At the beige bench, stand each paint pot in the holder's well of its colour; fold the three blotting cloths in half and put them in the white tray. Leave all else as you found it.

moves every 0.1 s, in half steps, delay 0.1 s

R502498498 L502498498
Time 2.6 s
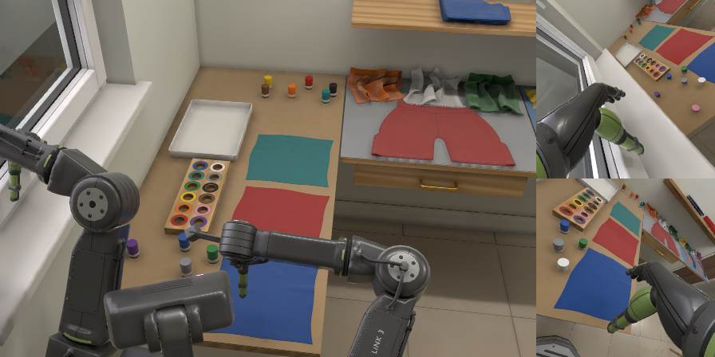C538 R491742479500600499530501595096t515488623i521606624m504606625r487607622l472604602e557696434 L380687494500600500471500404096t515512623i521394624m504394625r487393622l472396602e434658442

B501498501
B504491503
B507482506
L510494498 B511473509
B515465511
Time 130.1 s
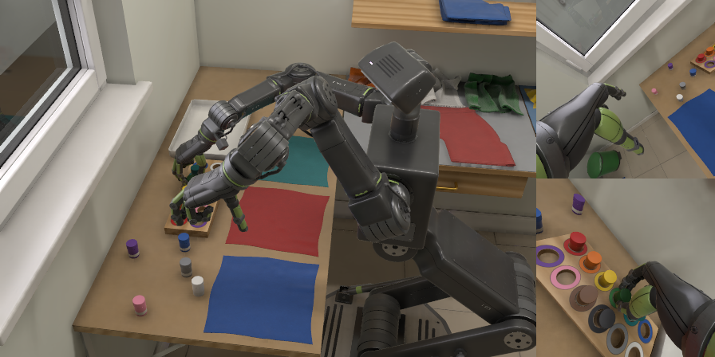C538 R443772599500600500402500479022t515527625i524562625m506565625r490543556l478541551e523723657 L475687460500600501598500478096t515512623i523394624m506394625r490460566l478461560e522658518

hold
Rt500507498i500497499m500496498
Rt500499500i500499500m500499500
Rt500498500i500502500m500502500
Rt500496500i500505500m500504500
Rt500495500i500508500m500507500r500499502l500499501
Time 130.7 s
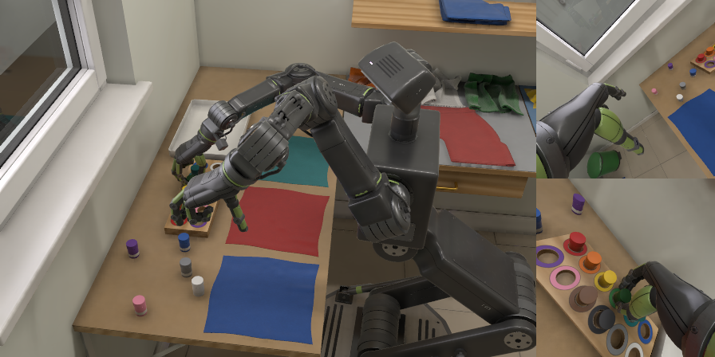C538 R443772599500600500402500479027t515524625i524565625m506567625r490543556l478541551e523723657 L474687460500600501598500478096t515512623i523394624m506394625r490460566l478461560e522658518

Rt500497499m500505500r500498504l501497503
Rm500502500r500499503l501498505
Rt501501500r500499506
Rr500499505l500500502
Rr500499505l500500502
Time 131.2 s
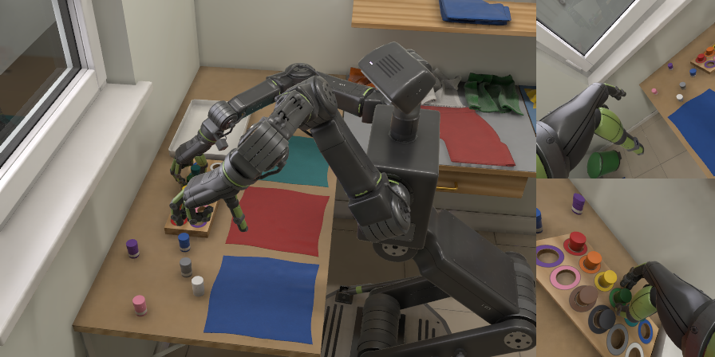C538 R443772599500600500402500479035t515522624i524571625m507572625r490540563l479539556e523723657 L474687460500600501598500478096t515512623i523394624m506394625r490460566l478461560e522658518

Rr500500502
Rr500500502l500500502
hold
R502494502t500495500i500505500m500505500l500500502
R502488502
R502476500
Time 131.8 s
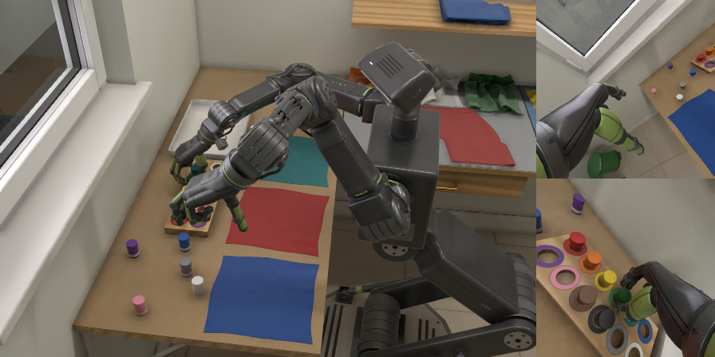C538 R443772599500600500402500479039t515520624i524574625m507574625r490540566l478539559e523723657 L474687460500600501598500478096t515512623i523394624m506394625r490460566l478461560e522658518

R502464500
R503456493
R504454481
R505458464
R507470445500498500500
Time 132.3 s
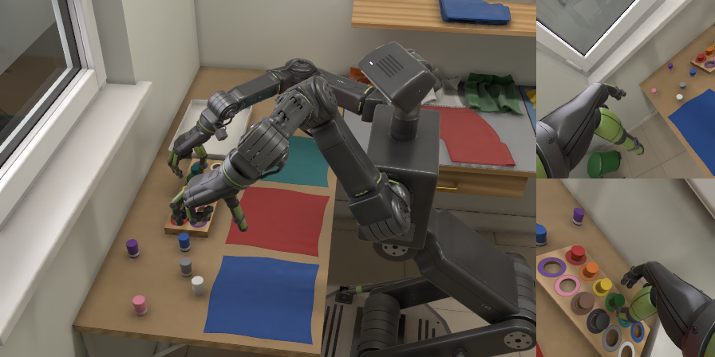C538 R443761595500600500402500479044t515518624i524576625m507577625r490540566l478539559e522717655 L475687460500600501598500478096t515512623i523394624m506394625r490460566l478461560e522658518

R507484425500496500500
R508494412500496500500
R509496406500496500500
R509496406500496500500
R509500406500496502500
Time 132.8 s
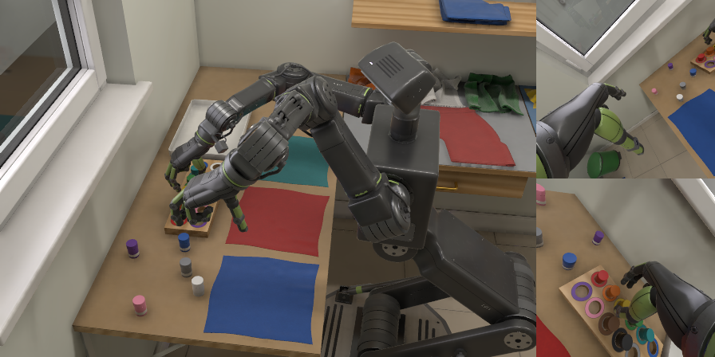C538 R445759575501600500403501476044t515518624i524576625m507577625r490540566l478539559e516715644 L474687460500600501598500478096t515512623i523394624m506394625r490460566l478461560e522658518

R510502410500496502500
R509506414500496500500
R506510419498496500500
R506514429
R506512440500498500500
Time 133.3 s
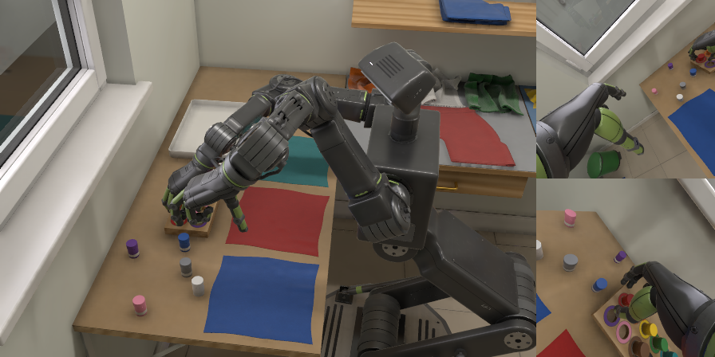C538 R446761551500600500404500472044t515518624i524576625m507577625r490540566l478539559e511715625 L474687460500600501598500478096t515512623i523394624m506394625r490460566l478461560e522658518

R505508454500498500500
R504506471
R503502485
R501500496
hold
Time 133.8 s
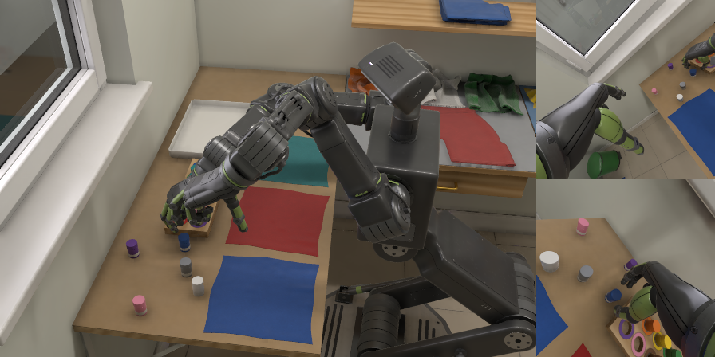C538 R446764542500600500404500471044t515518624i524576625m507577625r490540566l478539559e510716615 L474687460500600501598500478096t515512623i523394624m506394625r490460566l478461560e522658518

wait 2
R500502502
R496508501
R494516499
R491522498500498502500
R492526500
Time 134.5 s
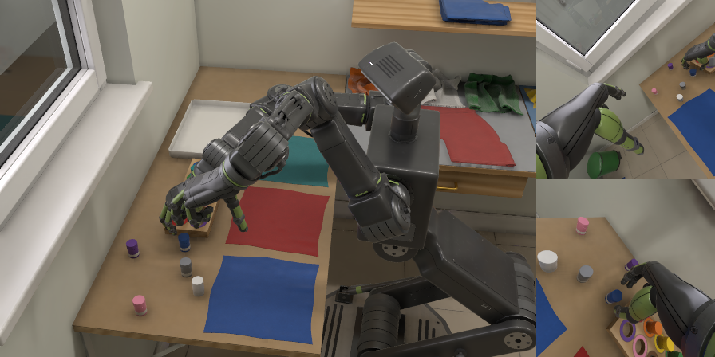C538 R445766541500600500404500471044t515518624i524576625m507577625r490540566l478539559e509718614 L474687460500600501598500478096t515512623i523394624m506394625r490460566l478461560e522658518

R496528501
R500526500
R502522500
R502514502
R502508502
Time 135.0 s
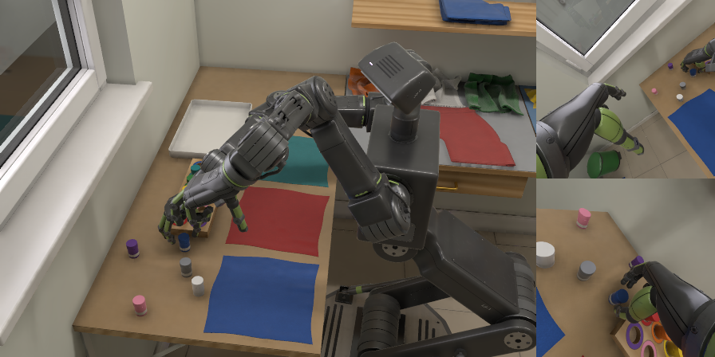C538 R444774541500600500404500471044t515518624i524576625m507577625r490540566l478539559e509722613 L474687460500600501598500478096t515512623i523394624m506394625r490460566l478461560e522658518

hold
R502500502
hold
hold
Rt500506500i500495500m500496500
hold
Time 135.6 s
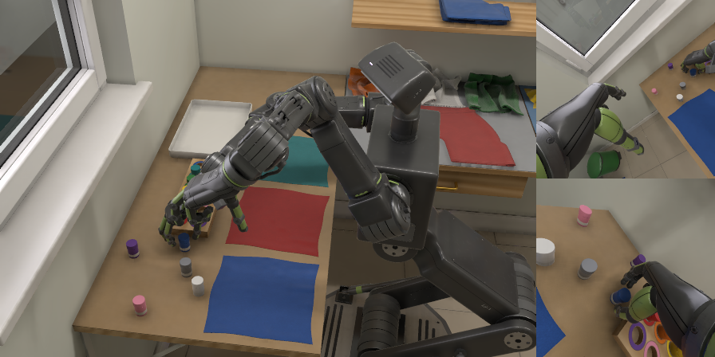C538 R444775541500600500404500471042t515519624i524575625m507576625r490540566l478539559e509723614 L474687460500600501598500478096t515512623i523394624m506394625r490460566l478461560e522658518

Rt500506500i500496500m500496500
Rt500504500i500496500m500496500
Rt500504500i500496500m500496500
Rt500504500i500496500m500496500
Rt500504500i500496500m500496500
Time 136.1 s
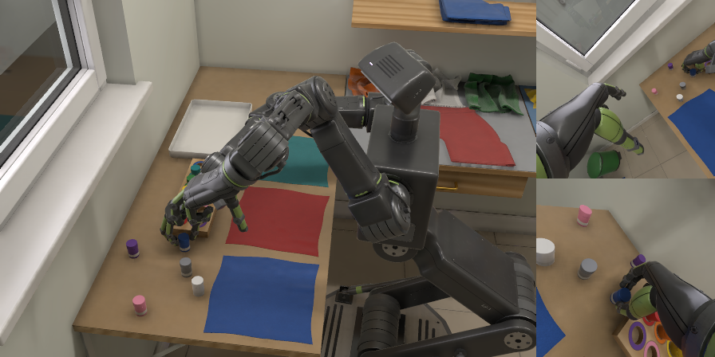C538 R444775541500600500404500471028t515526624i524568625m506569625r490540566l478539559e509723614 L474687460500600501598500478096t515512623i523394624m506394625r490460566l478461560e522658518

Rt500504500i500496500m500496500
Rt500499500i500495500m500501500
Rt500505498i499499499m500499499r500500499
Rt501511497i499497499m500496499r500500497l501501498
Rt501512497
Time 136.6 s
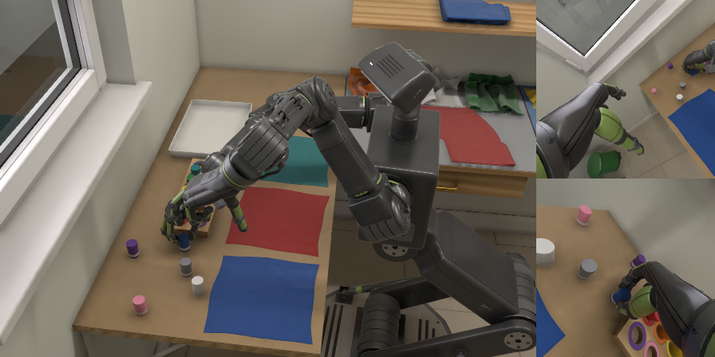C538 R444775541500600500404500471023t515528624i524566625m507567625r490540565l479539559e509723614 L474687460500600501598500478096t515512623i523394624m506394625r490460566l478461560e522658518

Rt501509498i499496499r500500497l501501497
Rt501509498i499495499m499495498r500500497
Rr500500497l500500498
Rr500500497l500500498
Rt501510498r500500497l500500498
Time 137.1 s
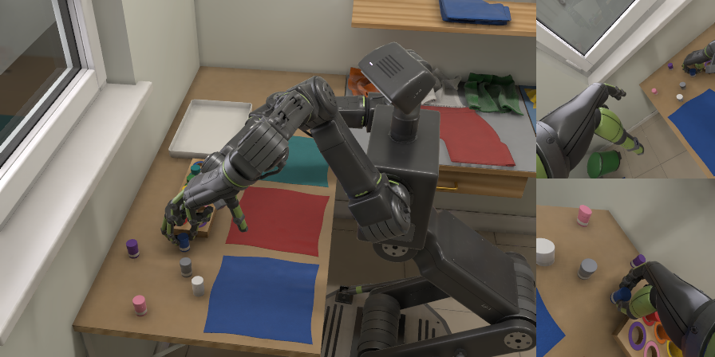C538 R444775541500600500404500471023t515529624i524566625m506567625r491540561l479540555e509723614 L474687460500600501598500478096t515512623i523394624m506394625r490460566l478461560e522658518

Rt501511497l500501498
R500490502i499495498r500501497l500501498
R500482502m500495498l500501498
R502468500i499494498l500501498e502494500
R504456499r499501499
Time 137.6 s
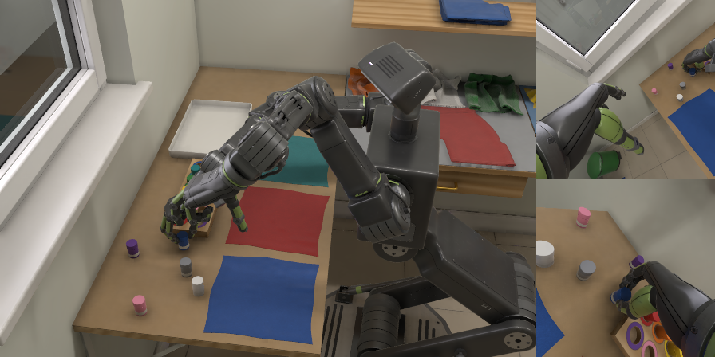C538 R444772541500600500404500471022t515529624i523566625m506567625r491541557l478542552e509722614 L474687460500600501598500478096t515512623i523394624m506394625r490460566l478461560e522659518

R503446504t500512497
R501436506
R502444518500502500500r500502499
R503454532500506500500t501512497m500494498
R503468555500508500500
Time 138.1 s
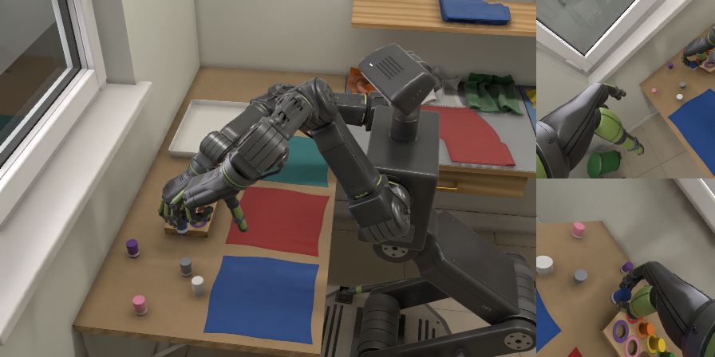C538 R444759543500600500404500472022t515529624i523566625m506567625r490543556l478542551e510716614 L475687460500600501598500478096t515512623i523394624m506394625r490460566l478461560e522659518

R505480573498510500500
R504490587500512500500
R503494593500512500500
R503498595500512500500
R504498597500514498500
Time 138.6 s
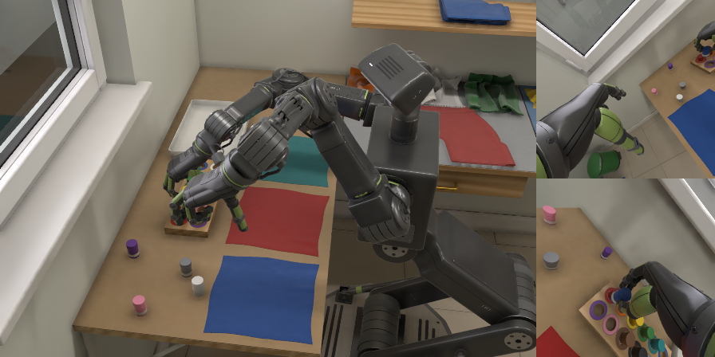C538 R444756564499600500402499481022t515529624i523566625m506567625r490543556l478542551e512713631 L474687460500600501598500478096t515512623i523394624m506394625r490460566l478461560e522659518

R506498597500514498500
R504498597500514500500
R503498595500514500500
R504498597500514500500
R505498595500512500500
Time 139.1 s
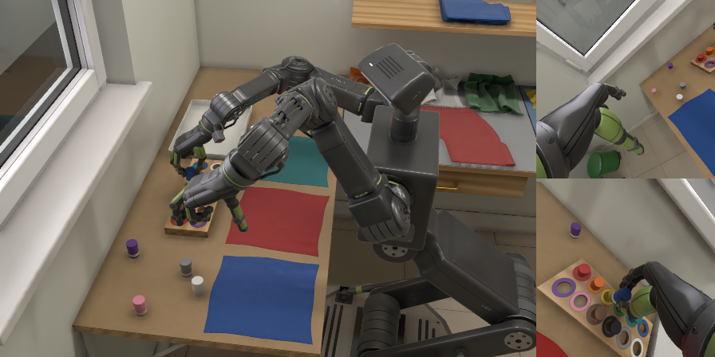C538 R445756593499600500400499496022t515529624i523566625m506567625r490543556l478542551e521713652 L474687460500600501598500478096t515512623i523394624m506394625r490460566l478461560e522659518

R503498595500512500500
R503500595500514498500
R505500593502514498500
R505504583502512500500
R504510567500508500500
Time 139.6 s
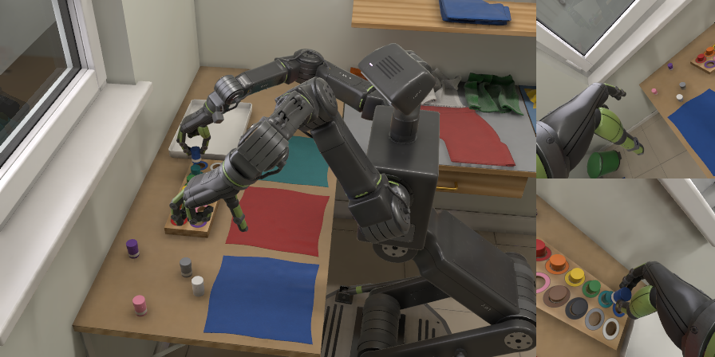C538 R447756617500600500400500508022t515529624i523566625m506567625r490543556l478542551e530715665 L475687460500600501598500478096t515512623i523394624m506394625r490460566l478461560e522659518

R501520547500506500500
R501526526
R502530510
R501528504
R500520502
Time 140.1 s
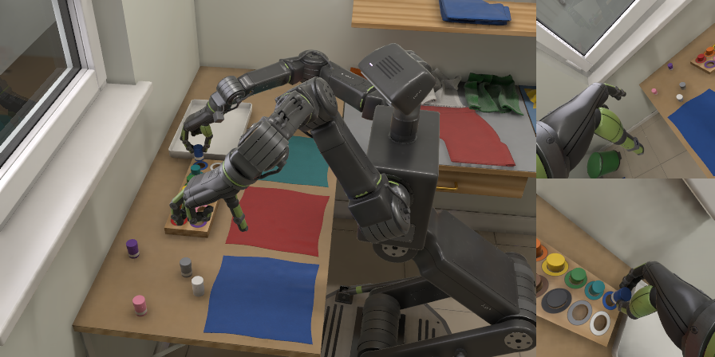C538 R447764624500600500401500510022t515529624i523566625m506567625r490543556l478542551e532719668 L474687460500600501598500478096t515512623i523394624m506394625r490460566l478461560e522659518

R502512500
hold
hold
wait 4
R502496498
hold
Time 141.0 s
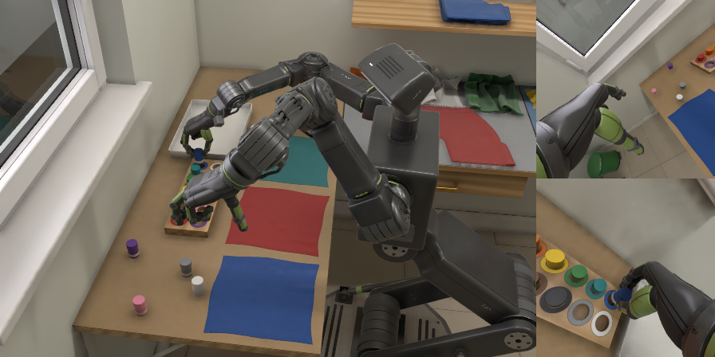C538 R447766624500600500401500510022t515529624i523566625m506567625r490543556l478542551e532719668 L475687460500600501598500478096t515512623i523394624m506394625r490460566l478461560e522659518

hold
hold
R502500502
R502502502
R504504501
R504504501
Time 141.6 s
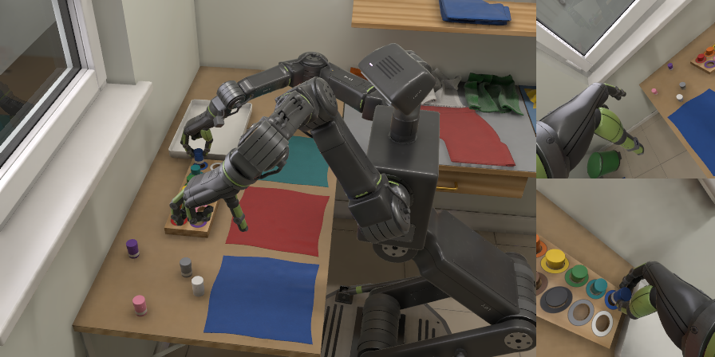C538 R447766624500600500401500510022t515529624i523566625m506567625r490543556l478542551e532720668 L475687460500600501598500478096t515512623i523394624m506394625r490460566l478461560e522659518

R502504502
R502504502
R502506500
R502506500
R502506500
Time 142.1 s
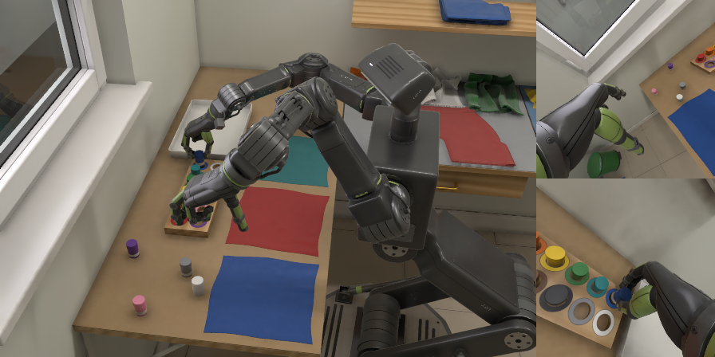C538 R447768624500600500401500510022t515529624i523566625m506567625r490543556l478542551e533721669 L475687460500600501598500478096t515512623i523394624m506394625r490460566l478461560e522659518

R502506500
R502506500
R502506500
R502506500
R502506500
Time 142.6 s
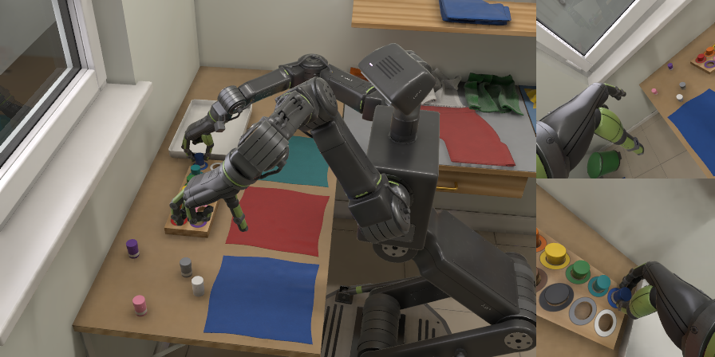C538 R447770624500600500401500510022t515529624i523566625m506567625r490543556l478542551e533722669 L475687460500600501598500478096t515512623i523394624m506394625r490460566l478461560e522659518

R500504502
R500502502
R502502500
hold
R502500500
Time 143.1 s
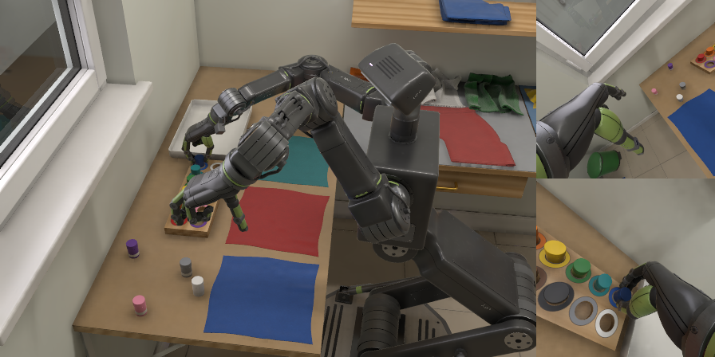C538 R447772624500600500401500510022t515529624i523566625m506567625r490543556l478542551e533722669 L475687460500600501598500478096t515512623i523394624m506394625r490460566l478461560e522659518

hold
R502500502
hold
hold
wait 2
R500500500
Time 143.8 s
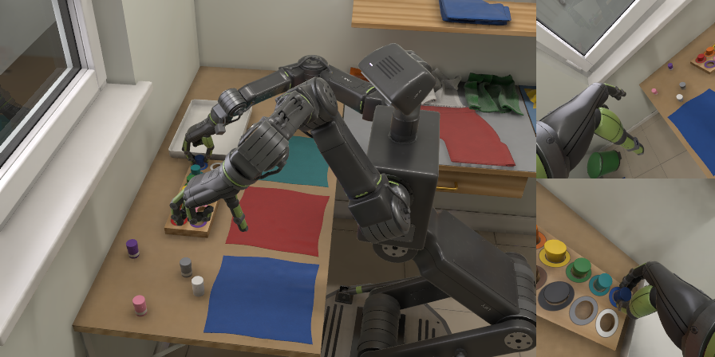C538 R447772624500600500401500510022t515529624i523566625m506567625r490543556l478542551e533723669 L475687460500600501598500478096t515512623i523394624m506394625r490460566l478461560e522659518

hold
R502500500
hold
R502500502
hold
Rt501506498i500497499m500497499
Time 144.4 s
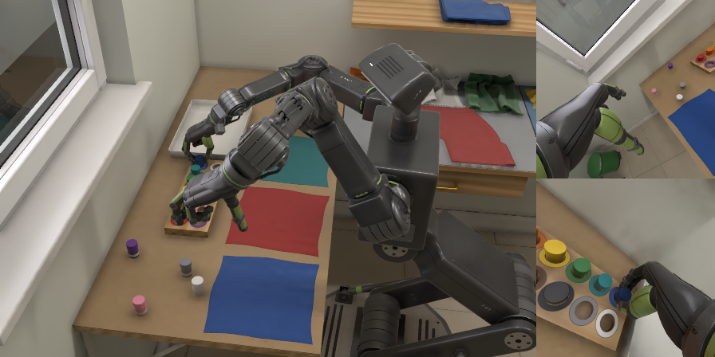C538 R447772624500600500401500510022t515529624i523566625m506567624r490543556l478542551e533723669 L474687460500600501598500478096t515512623i523394624m506394625r490460566l478461560e522659518

Rt499500500i500500501m500499500
Rt500498500i500502500m500502500
Rt500496500i500504500m500504500
Rm500504500
R502498500t500497500m500502500
Rt500497500i500501500r500499502l500500503
